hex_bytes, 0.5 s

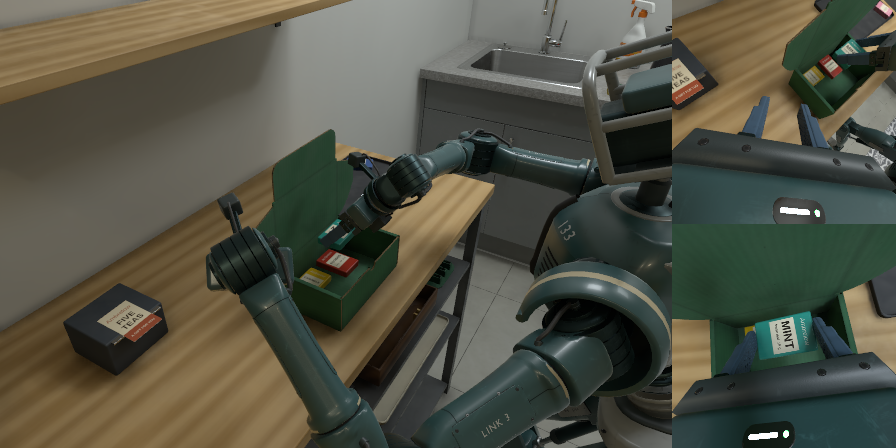R 5 562 824, -57 75 32, 50 2 87, 77. L -122 488 592, -9 69 71, 99 0 13, 40. Base. Camera 1558, 0 55 83, 100 0 0

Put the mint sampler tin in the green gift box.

81153483C7C27F6836647800800800800800800A21800800800
